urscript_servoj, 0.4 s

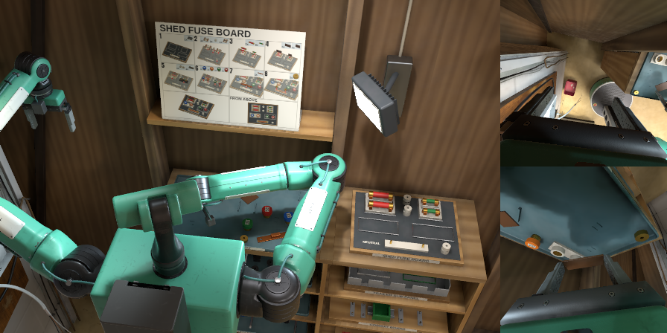R joints 96 17 -91 125 -122 82 61, 477 68 94, 53 27 -80, -70 68 -23, 74. L joints 150 63 -123 90 115 -112 24, 499 479 341, 0 0 -100, 0 -100 0, 110. Torso joints 499. Base. Camera -673 -312 1387, 71 12 -69, 15 -99 -2
servoj([1.6760, 0.3001, -1.5928, 2.1837, -2.1253, 1.4331, 1.0692]) # right
rq_move(84) # right
servoj([2.6151, 1.0991, -2.1388, 1.5669, 2.0073, -1.9587, 0.4228]) # left
rq_move(0) # left
set_torso([0.499])
set_base([0.000, 0.000, 0.0000])

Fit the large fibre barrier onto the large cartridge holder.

servoj([1.8151, 0.5828, -1.6685, 2.3267, -2.0860, 1.3649, 0.5332]) # right
rq_move(107) # right
servoj([2.6147, 1.0967, -2.1370, 1.5617, 2.0077, -1.9625, 0.4208]) # left
set_torso([0.497])
set_base([0.000, 0.000, 0.0004])
